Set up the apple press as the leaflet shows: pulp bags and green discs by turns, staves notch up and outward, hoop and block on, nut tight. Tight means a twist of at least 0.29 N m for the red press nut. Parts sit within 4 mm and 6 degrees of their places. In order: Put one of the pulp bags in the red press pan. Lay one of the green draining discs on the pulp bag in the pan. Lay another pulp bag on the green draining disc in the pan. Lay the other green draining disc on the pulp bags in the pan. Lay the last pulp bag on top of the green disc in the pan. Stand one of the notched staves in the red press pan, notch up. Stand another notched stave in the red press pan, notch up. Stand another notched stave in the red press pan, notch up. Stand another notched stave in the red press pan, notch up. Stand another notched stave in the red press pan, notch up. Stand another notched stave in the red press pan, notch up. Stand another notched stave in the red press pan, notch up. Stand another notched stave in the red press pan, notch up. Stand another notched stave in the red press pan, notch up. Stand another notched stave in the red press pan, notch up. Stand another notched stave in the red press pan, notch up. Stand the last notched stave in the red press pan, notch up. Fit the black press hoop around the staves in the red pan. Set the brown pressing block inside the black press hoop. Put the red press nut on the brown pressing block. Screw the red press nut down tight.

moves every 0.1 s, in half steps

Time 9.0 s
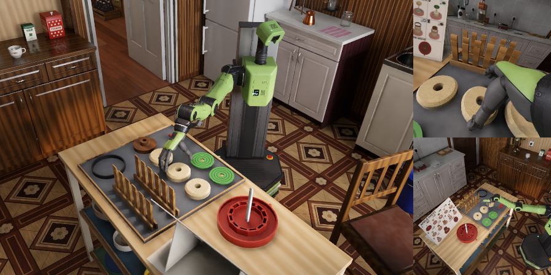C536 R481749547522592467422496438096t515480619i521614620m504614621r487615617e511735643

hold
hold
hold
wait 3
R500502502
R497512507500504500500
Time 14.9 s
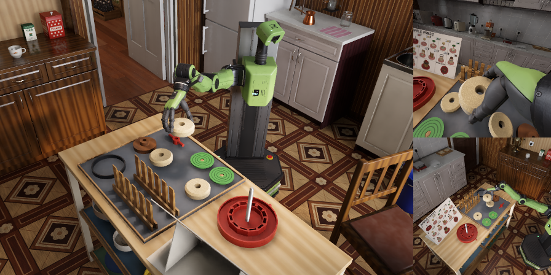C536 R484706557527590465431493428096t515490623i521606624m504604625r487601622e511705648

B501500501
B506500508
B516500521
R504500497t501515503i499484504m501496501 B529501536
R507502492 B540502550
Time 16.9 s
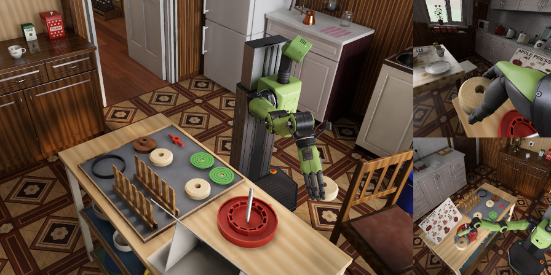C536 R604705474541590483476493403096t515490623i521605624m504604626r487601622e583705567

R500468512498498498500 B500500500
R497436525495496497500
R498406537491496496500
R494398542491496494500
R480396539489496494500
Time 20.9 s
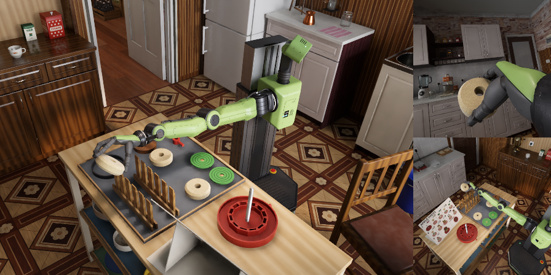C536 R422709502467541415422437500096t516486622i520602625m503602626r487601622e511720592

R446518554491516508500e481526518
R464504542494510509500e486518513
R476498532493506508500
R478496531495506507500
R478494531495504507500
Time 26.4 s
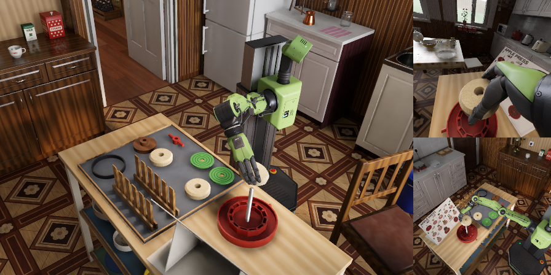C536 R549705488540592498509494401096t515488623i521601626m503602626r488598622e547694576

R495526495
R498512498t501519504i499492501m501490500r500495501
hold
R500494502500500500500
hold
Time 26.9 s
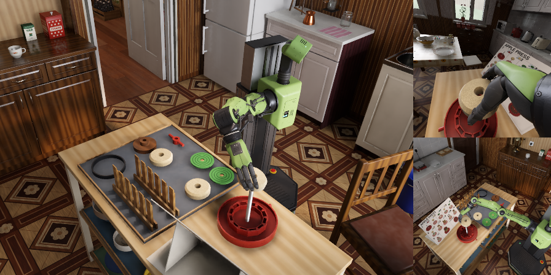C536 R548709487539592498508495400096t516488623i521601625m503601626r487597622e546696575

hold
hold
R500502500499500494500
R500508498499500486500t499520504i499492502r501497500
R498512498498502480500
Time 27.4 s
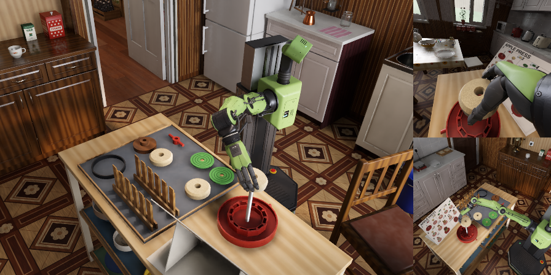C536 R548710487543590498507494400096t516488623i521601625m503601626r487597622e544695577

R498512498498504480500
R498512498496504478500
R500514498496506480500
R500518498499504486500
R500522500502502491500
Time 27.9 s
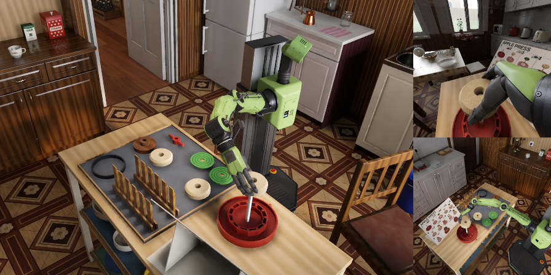C536 R548715486558581494502491400096t515488623i521601626m503601626r487597622e535693582

R502530500
R500538500502498500500
R500552500502496500500r501495501
R500566500
R498574500
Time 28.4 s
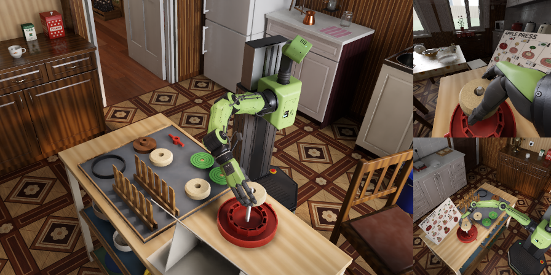C536 R549728486559580497504493400096t515488623i521601626m503601626r488597622e531697583

R498574500502498500500
R500572502502500500500
R500572500500502500500
R500570500500504500500
R500564500502506500500
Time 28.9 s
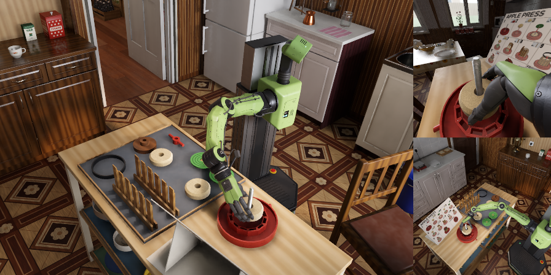C536 R548746486560580497503494400096t515488623i521601626m503601626r488597622e525703583

R500546502
R500530502t500515503i499495501m501493500r500497501
R500512502t500505501i500498500m500498500r500499500
Rt500499500i500501500m500501500r500501500
R500498500500500500500t500498499i500502500m500502500r500502500
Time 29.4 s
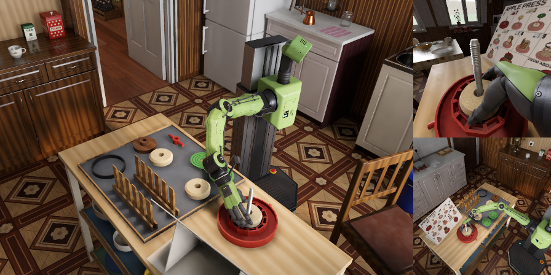C536 R548754486559580496501494400096t515488623i521602625m503602626r487598622e524705584

Rt500496498i500504499m500503499r500503500
Rt500494497i500508496m500507497r500510499
Rt500497498m500507497r500512497
hold
Ri500506497m501503499r500507497
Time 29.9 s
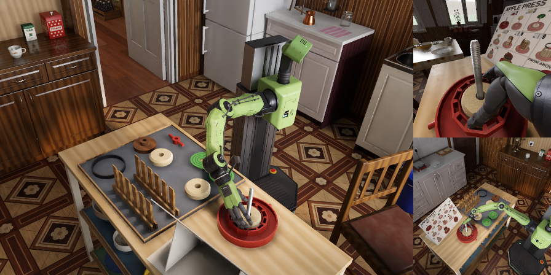C536 R548753486559580496501494400096t515484620i521606624m503610623r488607620e524705584

Rt500499500r499506497
R500498498t500499500r499507497
R500478498500498500500r499507497
R494456499r499508498
R467446499500500500500r500500501
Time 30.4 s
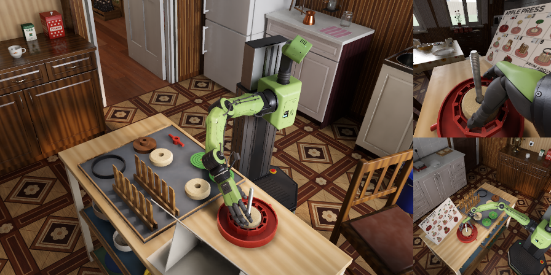C536 R547748486560580497502494400096t515483620i521607624m504611623r487616617e525704583

R437450501500506500500r500498501
R427462501500508500500r500497501
R439472500500510500500
R467484501
Rr500499500
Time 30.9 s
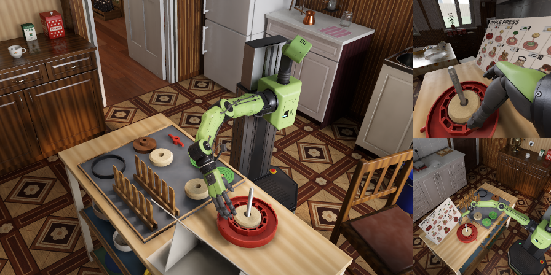C536 R534740486559580493496494400096t515483620i521607624m504611623r487613619e525705583

R500500500
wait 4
R502500500
hold
hold
hold
Ri500504498m500499500
Rt500501501i499503499m500485501r500492502
Rt500503502i497501500m500454490r500460499
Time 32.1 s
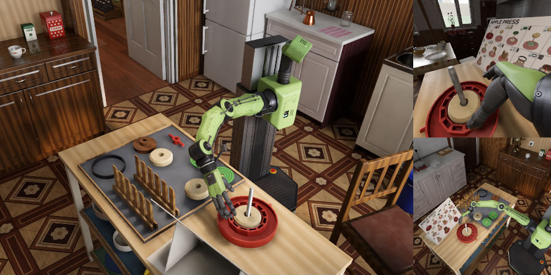C536 R534740485559580493496494400096t515483620i520607623m504607623r487610619e525705583

Rt500505502i495499500m501440467r502434474
Ri496497501m502452454r502443453
Rt500503501m502478464r503471451
hold
Rm500499494r500499490
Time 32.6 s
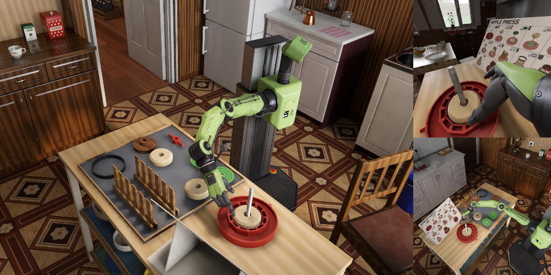C536 R534740485559580493496494400072t515488623i516606624m506544577r490541569e525705583

Rr500500497
R500484500t500514502i500492502
R498458502498498500500t500517500i499489502
R503428505496496503500t500515498i500488501
R511408512496494503500t500510492i500489495
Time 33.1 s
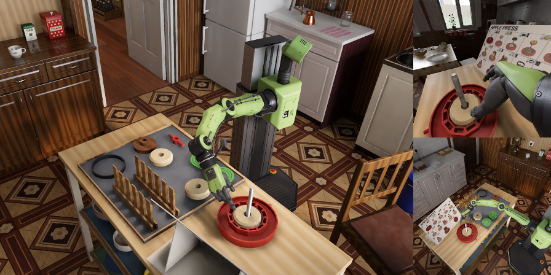C536 R533732486559581492497493400050t515504623i515594626m506544574r490541566e527703583

R528406515495488507500t501511485i500490491
R548418516495480513500t501509486i501488483
R566438515493474518500t500505498i500495497
R574462513494472520500t499500499i499500497
R574482511494470520500t499500499i499500499
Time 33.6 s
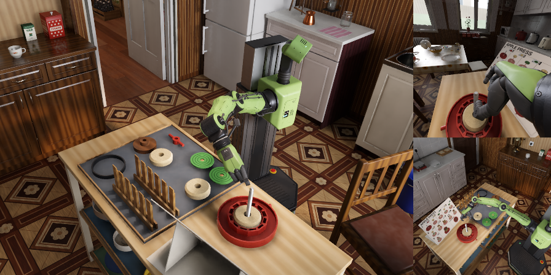C536 R544714489551586497513489401032t516515612i516581615m506544574r490541566e535694582

R572494512494470520500t500505496i501493495m500500498r500500498
R572500512494470520500t501510497i502488496m500500497r500500497
R570506512494470520500t501511498i502488498m500500497
R566518513494468520500t501509496i501492495m500500497r500500497
R562530512494468520500t500493499i499508498m500500503r500500503
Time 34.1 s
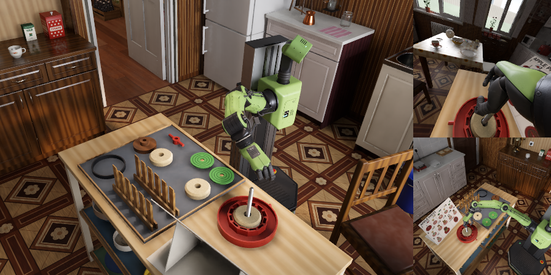C536 R562714492534594503541488410017t516525608i517569610m506544571r490541563e543687582

R558544512493468518500
R556556513493468518500
R553566518493468516500
R549572520495468515500
R548574525495468513500
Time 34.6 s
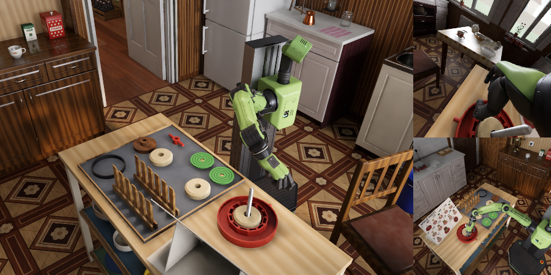C536 R576728496517599505567492426029t516517607i516578608m506544574r490541566e546685582

R547574529495468513500
R546572535493466514500
R545572540492466512500
R539564539494470509500
R530550535495476507500
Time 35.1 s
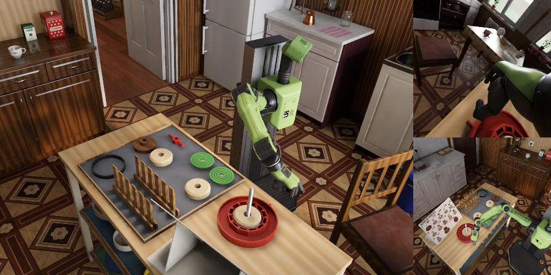C536 R588748505503600502586498450030t516517607i516578608m506544574r490541566e547685582

R517532523497484505500
R506514511
hold
hold
hold
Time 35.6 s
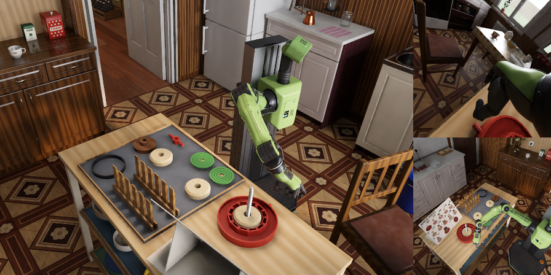C536 R591753508500600500591500458030t516517607i516578608m506544574r490541566e547684582

B497500496
B488500485
B475501469
R495496505500500500500 B463502453
B453502441
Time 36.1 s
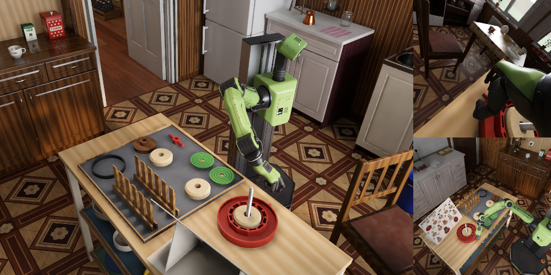C536 R572754518500600501587500451030t516517607i516578608m506544574r490541566e535685594

R496498503 B446503434
B442504428
B443504427
B446504433
B452503442
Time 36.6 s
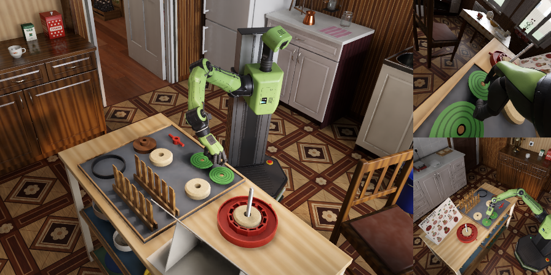C536 R519753557501600501572500431030t516516607i516578608m506544574r490541566e503685640

B461502453
R504500497 B473501468
B486501484
R507502494
hold
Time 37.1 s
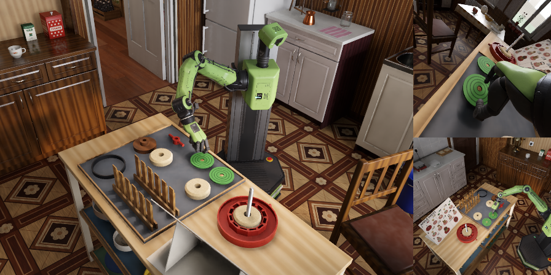C536 R502753577500600501565500424030t516516607i516578608m506544574r490541566e494685662

hold
hold
hold
hold
hold
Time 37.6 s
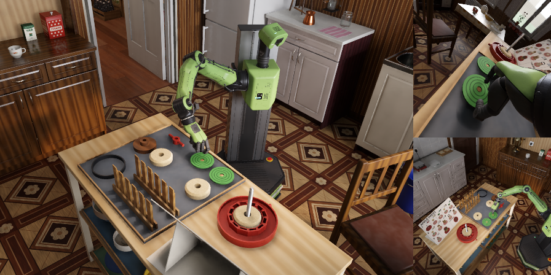C536 R502753576500600501565500424030t516516607i516578608m506544574r490541566e494684661

hold
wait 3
R500502500
R496518499
R490534500498502500500
R492542500498504500500
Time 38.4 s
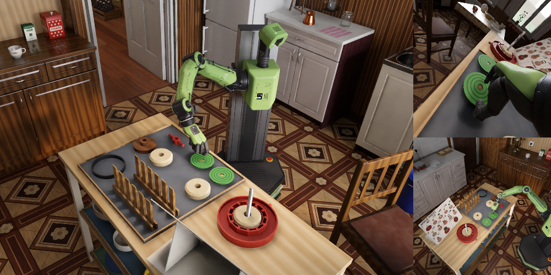C536 R502756576500600500564500423030t516516607i516578608m506544574r490541566e493686661

R498540500500504500500
R502532502500504500500
R502524500500504500500
R500512500
hold
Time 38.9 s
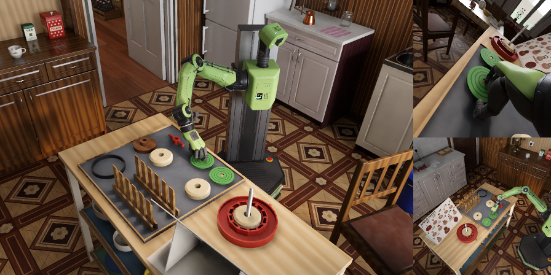C536 R501764577500600500561500421030t516516607i516578607m506544574r490541566e491688660

hold
R500506500t500504500i500496501
Rt501510500i501489501
Rt500503499i500497500m500500499r500500499
Rt501506498i501495498m500500497r500500497
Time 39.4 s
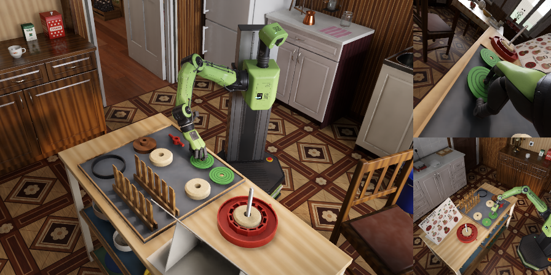C536 R501764577500600499561499421025t516520607i516575607m506544574r490541566e491688660

Rt501511496i502490496
Rm500500497r500500497
R500502500t500512497i501489497m500500497r500500497
R500496500m500500497
R500490498500498500500m500500497r500500497
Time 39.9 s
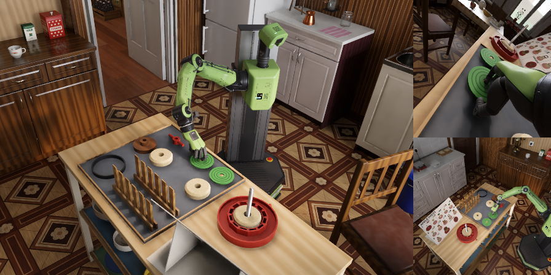C536 R501764577500600500562500421024t517520607i516575607m506544569r490541561e491688660

R500480498500496500500m501500497r500501497
R502474500
R502476500500498500500i502488496m500500497r500501497
R500482500500498500500
Rm500500497r500501498
